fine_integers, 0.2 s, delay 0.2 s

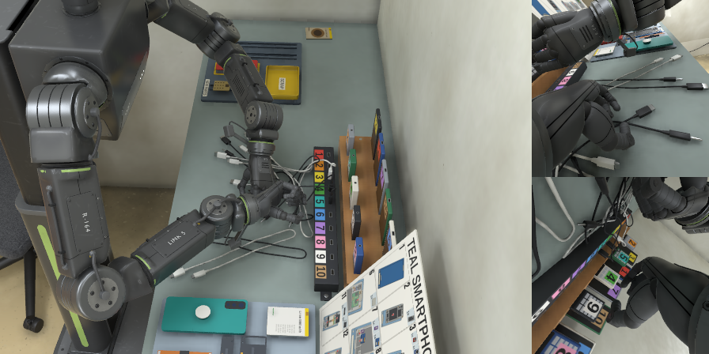R 487 -83 105, 98 -12 -14, 12 99 0, 13, tips 14 21 91, 14 58 91, 5 37 63, -9 34 55, -18 32 50. L 342 -3 26, -38 -22 -90, -48 88 -1, 13, tips 14 -22 90, 14 -57 91, 5 -37 62, -8 -34 55, -18 -33 50. Base. Camera 492 -991 1109, -7 70 -71, 99 11 0
48721,-8281,10547,987,17070,-890,1327,1393,2125,9064,1419,5768,9125,532,3655,6262,-860,3383,5537,-1770,3229,4962,34163,-294,2590,6706,-26091,1681,1274,1439,-2152,9001,1428,-5704,9112,530,-3669,6211,-801,-3364,5506,-1784,-3273,4960,0,0,0

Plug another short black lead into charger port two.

48712,-8271,10543,982,17071,-895,1340,1382,2064,9035,1411,5815,9097,533,3634,6290,-864,3388,5556,-1738,3231,4960,30625,110,2385,2497,-27118,722,922,1442,-2437,8972,1484,-5325,9086,532,-3664,6120,-820,-3361,5433,-1799,-3303,4865,-11,-17,-1
